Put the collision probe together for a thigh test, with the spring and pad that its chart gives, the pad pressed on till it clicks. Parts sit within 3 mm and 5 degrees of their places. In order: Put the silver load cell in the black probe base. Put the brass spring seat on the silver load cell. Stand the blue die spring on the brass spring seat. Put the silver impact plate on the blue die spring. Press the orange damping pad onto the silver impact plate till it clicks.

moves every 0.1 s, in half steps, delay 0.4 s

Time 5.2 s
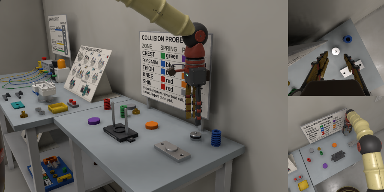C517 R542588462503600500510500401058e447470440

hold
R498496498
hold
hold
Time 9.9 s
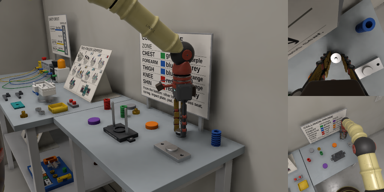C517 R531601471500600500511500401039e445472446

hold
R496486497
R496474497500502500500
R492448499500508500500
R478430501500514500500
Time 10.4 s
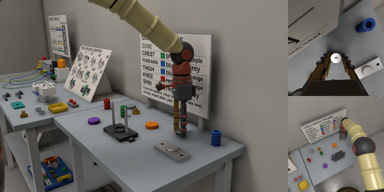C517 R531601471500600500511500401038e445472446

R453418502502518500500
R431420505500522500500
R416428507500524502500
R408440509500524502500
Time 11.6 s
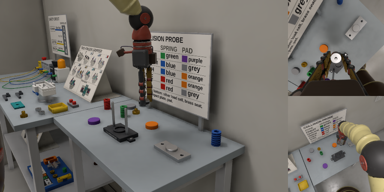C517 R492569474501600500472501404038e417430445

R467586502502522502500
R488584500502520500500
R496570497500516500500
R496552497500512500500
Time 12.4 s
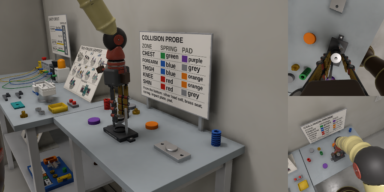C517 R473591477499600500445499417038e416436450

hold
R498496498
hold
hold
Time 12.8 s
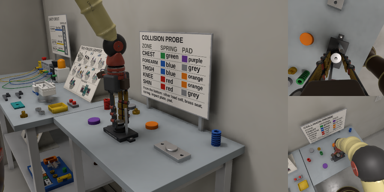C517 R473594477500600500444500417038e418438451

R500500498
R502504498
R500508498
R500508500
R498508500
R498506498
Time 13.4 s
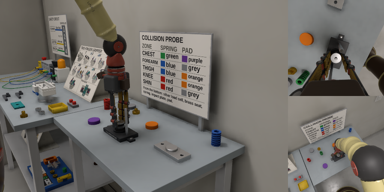C517 R473594477500600500444500417038e418438451

R498502498
hold
hold
R498500498500500500515
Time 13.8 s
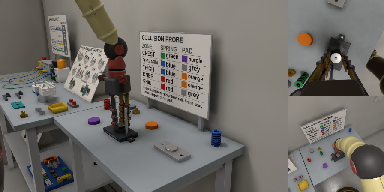C517 R473597477500600500444500417038e419440452

hold
hold
hold
hold
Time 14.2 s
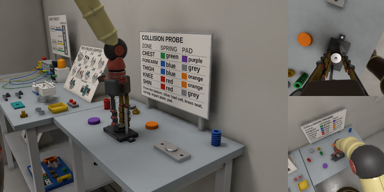C517 R473597477500600500444499417038e419440452

hold
hold
hold
hold
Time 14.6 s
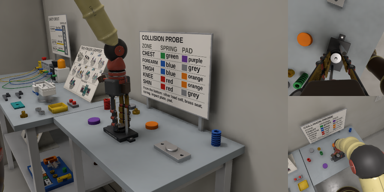C517 R473597477500600500444499417049e420440452

hold
R498484498
R498470498
R500446498502498498500
R500426502502494500500
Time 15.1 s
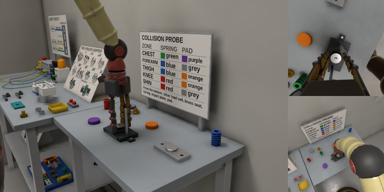C517 R473598477500600500444499417054e420440452

R503408519500492500500
R506406541500490500500
R513424568500490500500
R518448587500490502500
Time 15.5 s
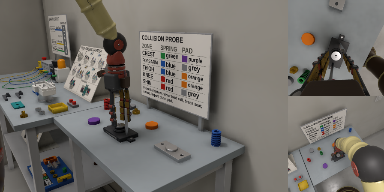C517 R473588478500600501446501416054e415434450

R523474600498490502500
R524490604500490500500
R522500606502490500500
R520504604502490500500
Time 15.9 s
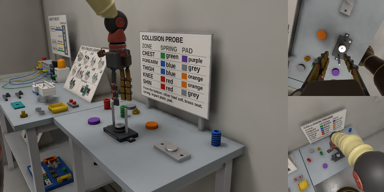C517 R476572491500600500452501412054e410429453

R518512601502490500500
R519526597502490498500
R517546581502490498500
R512562560502492498500
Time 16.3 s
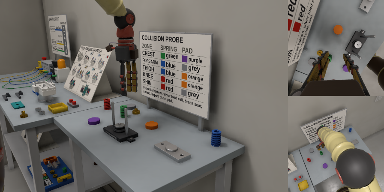C517 R482573516500600499459499409054e413437465

R506564531502494498500
R503556510502494498500
R500538498
R499522496
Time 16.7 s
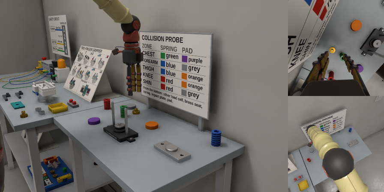C517 R485582531499600499465499406054e418452476

hold
R496502497
R498498498
hold
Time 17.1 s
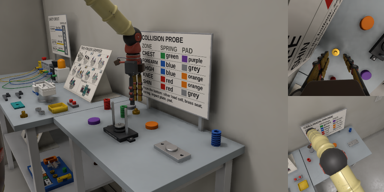C517 R486591533500600499468499405054e420458479

hold
hold
R501506496
R503520496
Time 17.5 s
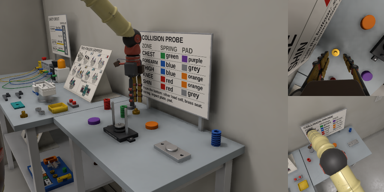C517 R486592533500600500467500405054e420458479

R505538497
R504546499
R500540498
R498524498
hold
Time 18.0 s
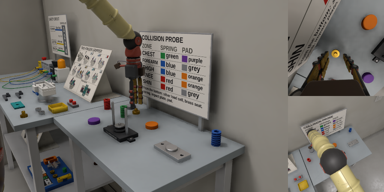C517 R487598533500600500467500405054e421462480

hold
hold
R498498498502500500460
R498498498500500500460
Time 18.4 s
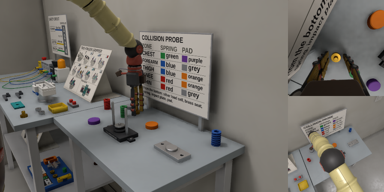C517 R487603533500600500467500405054e423467481

R498496498500500500460
hold
R498496498500500500460
R499496496500500500461
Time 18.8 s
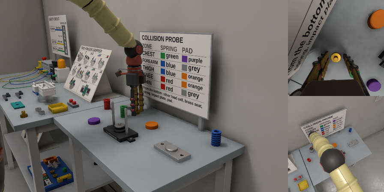C517 R487603533500600500467500405050e423467481

hold
R498496498
hold
hold
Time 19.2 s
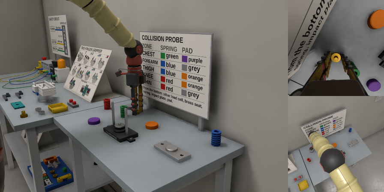C517 R487603533500600500467500405035e423467481

R498484498
R499468496
R497442492500504500500
R494422483500508500500
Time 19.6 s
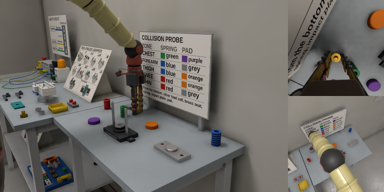C517 R487603533500600500467500405034e423467481

R489410462500508500500
R482410439500508500500
R477424416500510502500
R477438404500510502500
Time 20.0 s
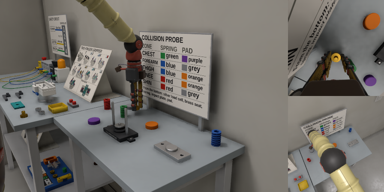C517 R487593532500600500465500406034e420459478

R476450398498510502500
R474458395498510502500
R472462393498510502500
R471468391498510502500
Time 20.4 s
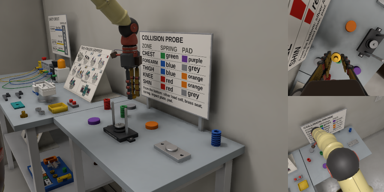C517 R482576514501600501458501409034e415441467

R473486391498510502500
R474514397498510502500
R481550421498510500500
R489572450498508500500
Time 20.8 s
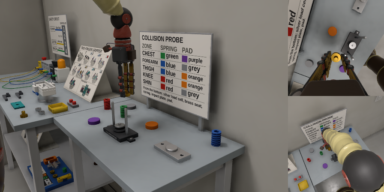C517 R477570495501600501452501412034e409429454

R493576475498506500500
R497562492500506500500
R496538497
R497518495
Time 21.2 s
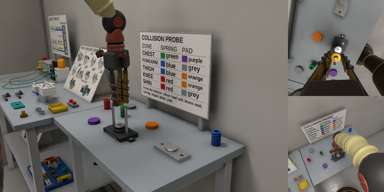C517 R473581478500600500446500416034e411429448

R497506495
R499502496
hold
hold
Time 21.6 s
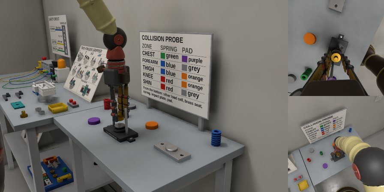C517 R473589477500600500444500417034e415435450

hold
R496496497
hold
hold
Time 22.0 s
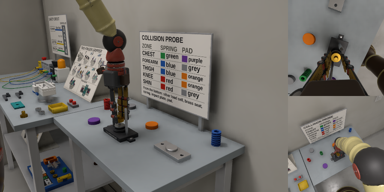C517 R473590477500600500444500417034e415435450

R500500498
R500506498
R498510498
R498510498
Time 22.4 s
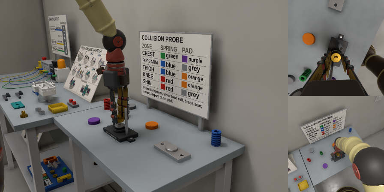C517 R473590477500600500444500417034e415435450

R498508498
R498508498
hold
hold
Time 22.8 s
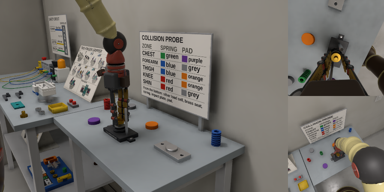C517 R473592477500600500444500417034e417437450

R498498498500500500515
hold
hold
hold
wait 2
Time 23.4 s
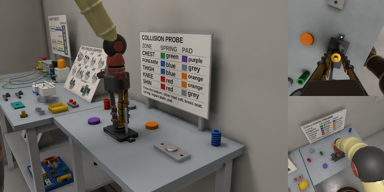C517 R473593477500600500444500417034e417438451

hold
hold
R498484498
R498468498
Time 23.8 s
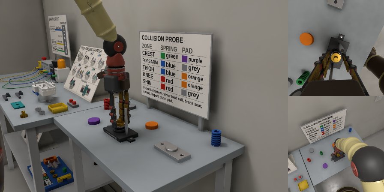C517 R473594477500600500444500417050e417438451

R498442498500498498500
R499420496500494498500
R507398495498492500500
R519392491498492500500
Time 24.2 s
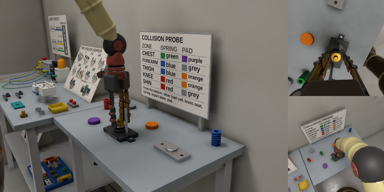C517 R473591477500600500444500417050e416436450

R549408483498494500500
R574434474498494500500
R597470467498492500500
R608500464498492498500
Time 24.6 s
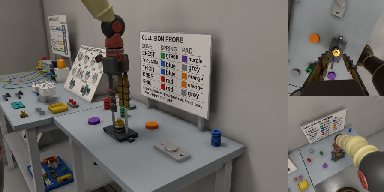C517 R475572477502600500448501415050e408425446

R608518464498492498500
R606522466498492498500
R604524464499492496500
R604524464501492496500
